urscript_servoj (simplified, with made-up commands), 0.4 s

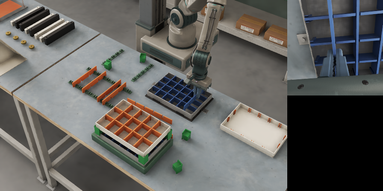R joints 13 32 -38 122 33 36 15, 358 -293 51, 0 0 -100, -100 -1 0, 3. Torso joints 530. Base. Camera 1010 -1481 1345, -46 55 -70, 77 63 0
servoj([0.2312, 0.5531, -0.6603, 2.1344, 0.5807, 0.6338, 0.2591])
rq_move(248)
set_torso([0.530])
set_base([0.000, 0.000, 0.0000])

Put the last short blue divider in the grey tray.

servoj([0.2663, 0.5906, -0.6177, 2.1389, 0.6218, 0.5912, 0.2239])
rq_move(255)
